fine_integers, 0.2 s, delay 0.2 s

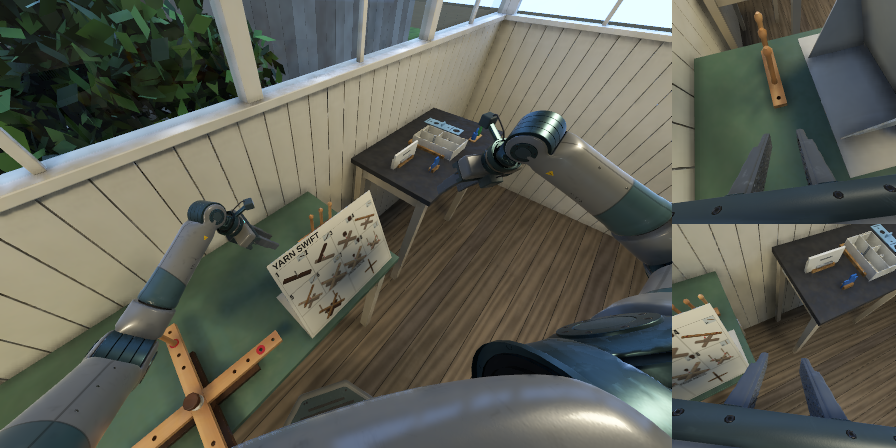R 534 -479 360, 49 -5 -87, -9 -100 0, 50. L 662 63 135, 19 -46 -87, -92 -39 1, 39. Base. Head -16 50. Camera 130 -23 805, 62 -18 -76, -27 -96 0
53352,-47869,35964,30077,-1324,7967,4966,66226,6315,13484,23210,-15355,6172,3925,0,0,0,-2767,8644

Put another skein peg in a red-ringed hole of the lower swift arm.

53350,-47860,35969,30087,-1321,7973,4966,72110,-3804,12868,22292,-16392,6030,3925,-3,9,2,-2767,8643
